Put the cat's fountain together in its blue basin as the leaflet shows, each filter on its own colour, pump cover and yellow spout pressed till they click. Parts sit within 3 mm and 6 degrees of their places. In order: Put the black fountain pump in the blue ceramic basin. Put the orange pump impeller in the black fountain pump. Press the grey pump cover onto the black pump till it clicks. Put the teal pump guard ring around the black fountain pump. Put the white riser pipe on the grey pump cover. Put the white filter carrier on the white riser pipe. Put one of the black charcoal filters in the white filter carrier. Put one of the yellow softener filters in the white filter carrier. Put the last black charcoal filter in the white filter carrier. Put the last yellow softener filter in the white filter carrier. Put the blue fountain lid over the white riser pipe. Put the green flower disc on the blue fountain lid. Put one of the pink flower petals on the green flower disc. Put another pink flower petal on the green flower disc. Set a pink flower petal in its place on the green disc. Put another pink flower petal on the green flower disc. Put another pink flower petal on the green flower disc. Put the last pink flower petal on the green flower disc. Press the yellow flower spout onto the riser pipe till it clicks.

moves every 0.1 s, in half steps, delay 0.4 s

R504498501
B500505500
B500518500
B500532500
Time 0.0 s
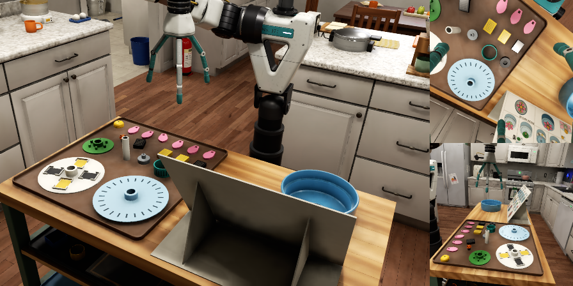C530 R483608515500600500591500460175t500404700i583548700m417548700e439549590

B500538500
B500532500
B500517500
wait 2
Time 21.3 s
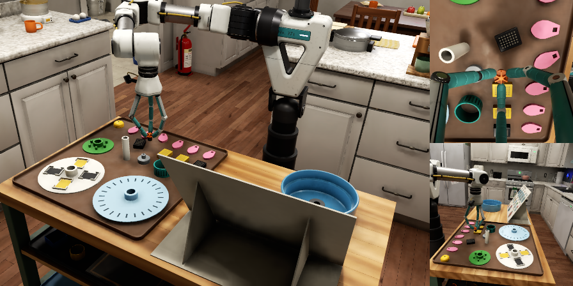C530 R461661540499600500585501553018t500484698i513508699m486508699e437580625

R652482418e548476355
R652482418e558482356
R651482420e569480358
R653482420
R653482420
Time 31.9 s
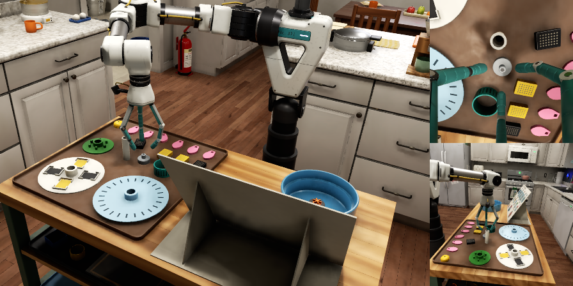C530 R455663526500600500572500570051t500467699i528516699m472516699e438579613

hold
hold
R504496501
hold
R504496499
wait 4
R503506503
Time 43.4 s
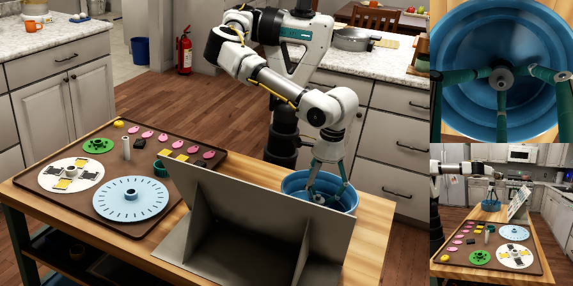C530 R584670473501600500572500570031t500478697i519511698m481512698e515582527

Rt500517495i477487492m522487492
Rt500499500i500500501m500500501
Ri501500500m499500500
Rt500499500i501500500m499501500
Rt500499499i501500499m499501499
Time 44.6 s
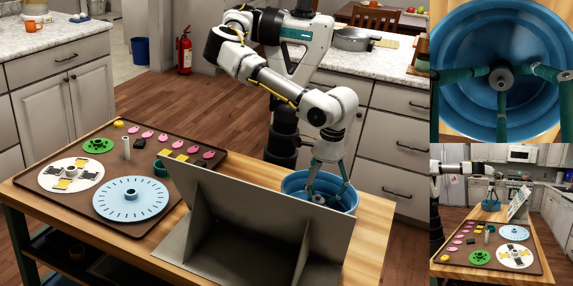C530 R583670473500600500572500570045t500471698i525514699m475515698e514582527

hold
R502486500t500494500i505503500m495503500
R500472502t500490500i509506500m491505500
R495448503i508505500
R484428506
R456426518
R423434531
R387454542
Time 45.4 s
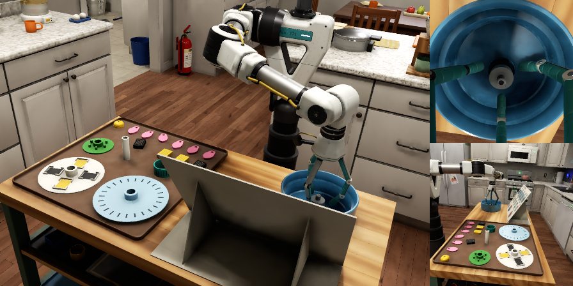C530 R583668473500600500572500570066t500460699i534520699m466520700e514581527

R362472551
R348486558
R343492561
R341496560e369492581
R341498560e375496589
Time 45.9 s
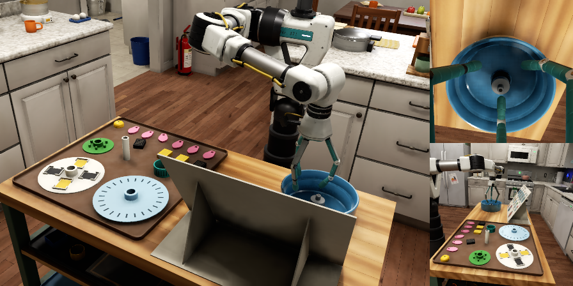C530 R571656477500600499572500570071t500458699i536521699m464521700e503574531

R344502559e385498593
R344502559
R344504559
R344506559
R344506559
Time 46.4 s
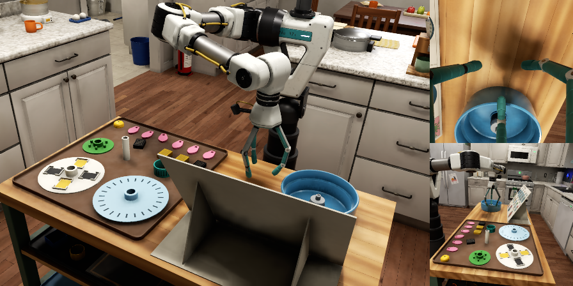C530 R540655488501600499572500570071t500458699i536521699m464521700e476571546

R344506559
R346504559501500502500
R348502558e440510613
R359502554e450510603
R375504548e461508591
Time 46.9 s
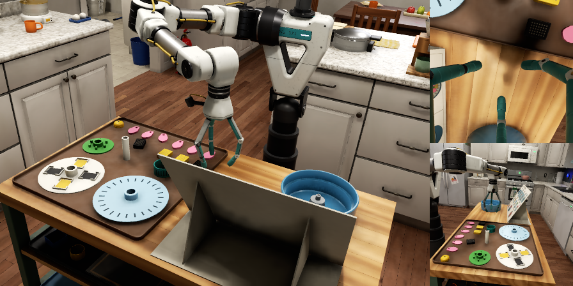C530 R509656498501600499572500570071t500458699i536521699m464521700e456572566

R400512539
R425522529
R455526518
R477524511
R491516504
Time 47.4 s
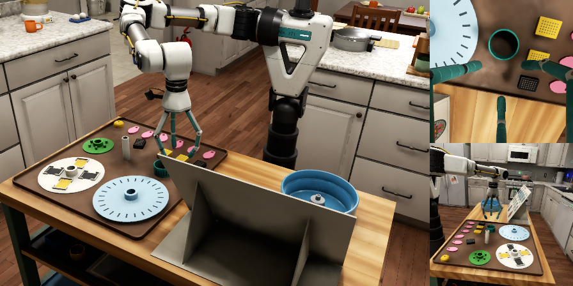C530 R481658509500600500572500570071t500458699i536521699m464521700e444575587

hold
hold
hold
hold
hold
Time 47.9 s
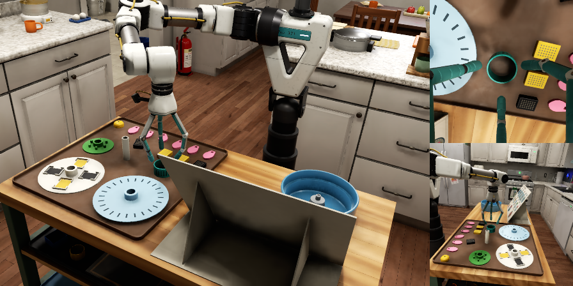C530 R472662511500600500572500570071t500458699i536521699m464521700e441577594

hold
hold
R504496501
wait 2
R504508501
R503522503
R503540505
R501552504
R501548504
R501538502
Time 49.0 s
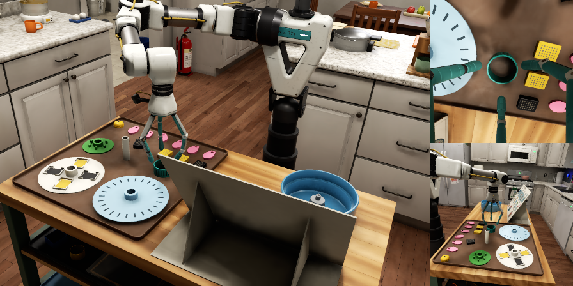C530 R472663511500600500572500570071t500458699i536521699m464521700e441577594

hold
hold
R504502501
hold
hold
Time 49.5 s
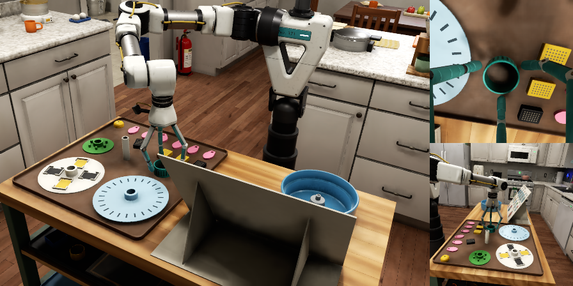C530 R472672512500600500572500570071t500458699i536521699m464521700e441581593

R502498500
Rt500503500i498498500m503499500
Rt500508500i493496500m507496500
Rt500502500i498499500m502498500
Rt500506499i492495499m508495499
Rt500504500i497498500m504498500
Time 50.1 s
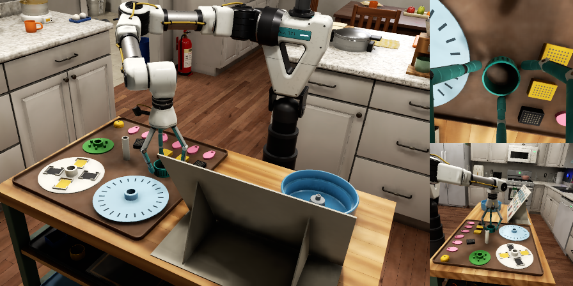C530 R472673512500600500572500570071t500458699i536521699m464521700e441581593

Rt500504500i496498500m504498500
Ri495497499m505497499
Rt500508498i488493497m512493497
Rt500514497i482489495m518489495
hold
hold
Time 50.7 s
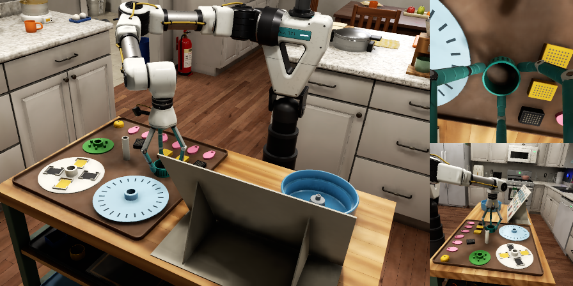C530 R472673512500600500572500570056t500465699i530517699m471517700e441581593

hold
R504486501
R504474501
R513452497
R529436493
R565436479
R599448466
R630464456
R646472449e547474398
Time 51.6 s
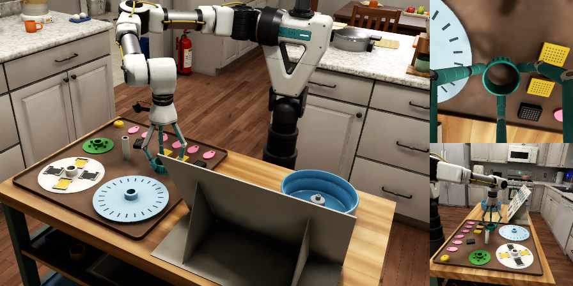C530 R473669512500600500572500570054t500466699i529517699m472516699e441581593

R657476448e558476391
R659474446e566476389
R659474446e575480388
R659472446e580480392
R659472446
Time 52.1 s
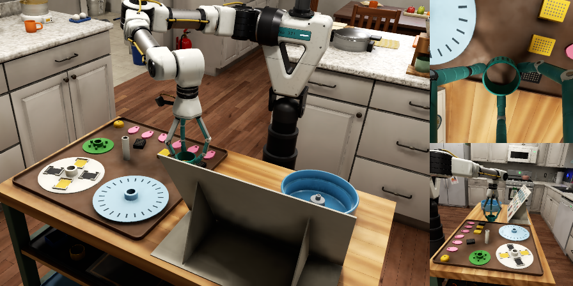C530 R493660504500600500572500570054t500466699i529517699m472516699e446576581

R661472447
R661474447
R661476447
R661480447
R661484447
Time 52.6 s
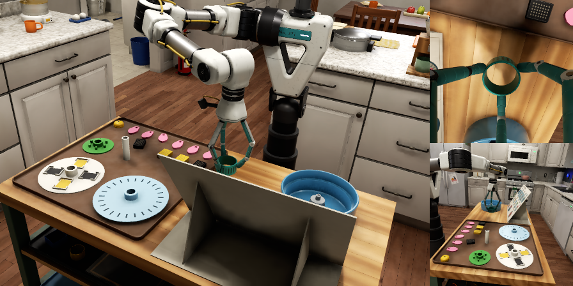C530 R523656494499600500572500570054t500466699i529517699m472516699e462571559

R659488446
R657492448
R646496451
R630502458
R605514468
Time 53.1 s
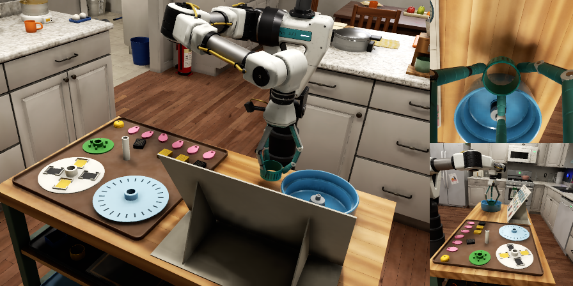C530 R554652483499600501572500570054t500466699i529517699m472516699e484570540

R578524476
R549528485
R527524492
R513516497
hold
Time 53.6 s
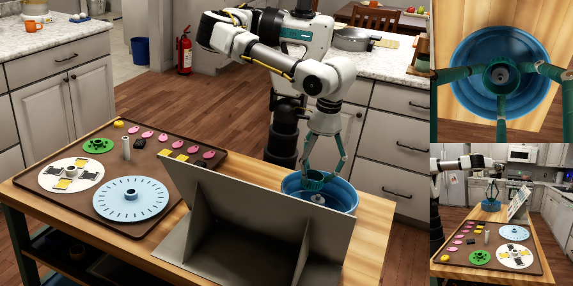C530 R579652474499600501572500570054t500466699i529517699m472516699e509572530

hold
R501500502
hold
hold
hold
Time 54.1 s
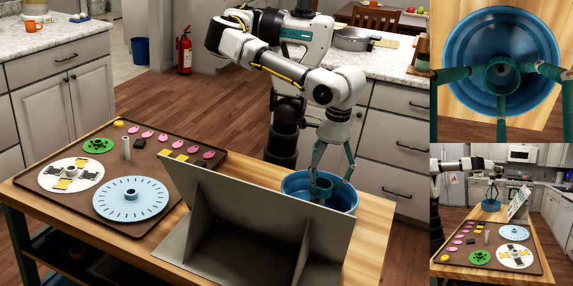C530 R584656472500600500572500570054t500466699i529517699m472516699e515575528

hold
hold
R500498502
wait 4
R504506501
R504516501
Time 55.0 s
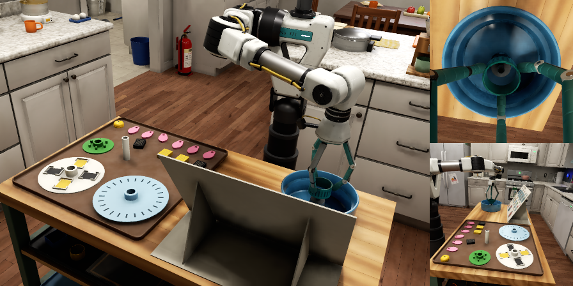C530 R584657473500600500572500570054t500466699i529517699m472516699e514575528

R504534501
R502546500
R502552500
R502552500
R502542500
R502530500
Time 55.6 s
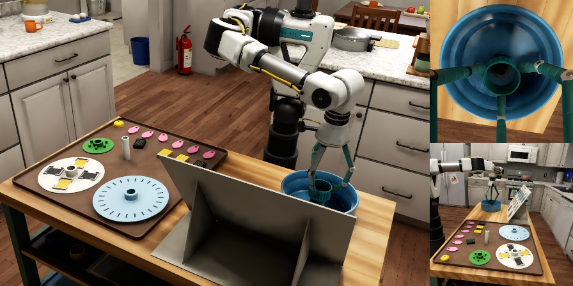C530 R584660473500600500572500570054t500466699i529517699m472516699e514576528

hold
R501508502
hold
hold
hold
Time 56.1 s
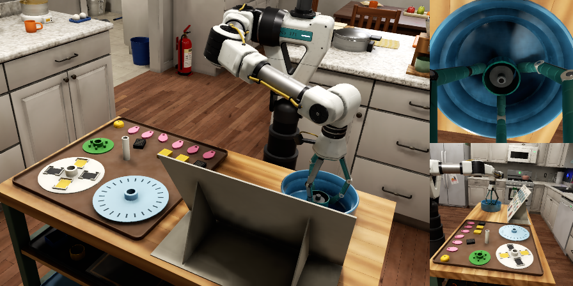C530 R584668472500600500572500570054t500466699i529517699m472516699e515581527

hold
R502500500
R502502500
R502504500
R502504500
R503506503
R503506503
R503506503m517491496
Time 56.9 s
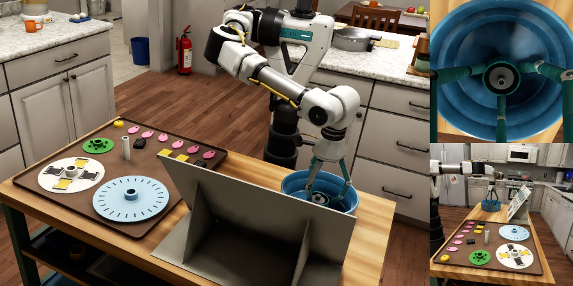C530 R584669472500600500572500570054t500466699i529517699m472516699e515582527

R502504500
R502504500
R502504500
R501504502
hold
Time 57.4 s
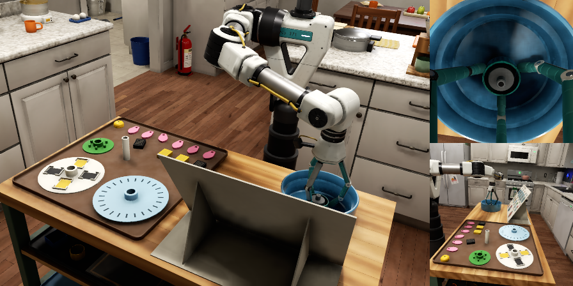C530 R584671472500600500572500570054t500466699i529517699m472517699e515582527

R501502502
hold
hold
Rt500506498i491495498m509495498
Rt500499500i500500501m500500501
Ri501500500m499500500
